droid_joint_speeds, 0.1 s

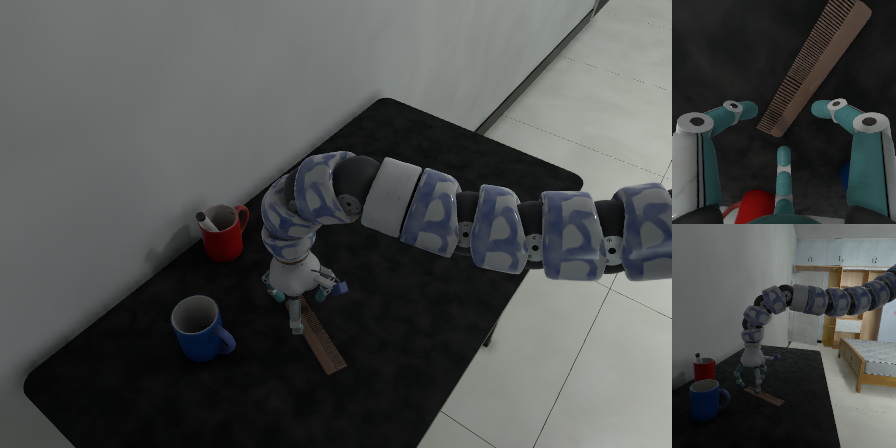R joints -23 17 -18 10 -25 -33 -51, 591 348 34, 1 -5 -100, -19 98 -5, 69, tips 0 -41 144, 38 22 144, -37 22 145. Torso joints 645. Camera 49 470 833, 65 -23 -72, -32 -95 1

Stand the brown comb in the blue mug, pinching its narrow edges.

[0.00, 0.01, 0.01, -0.03, 0.03, 0.03, 0.03, 0.49, 0.000, 0.000, 0.000, 0.000, 0.000, 0.000, 0.000, 0.000, 0.000, 0.000]
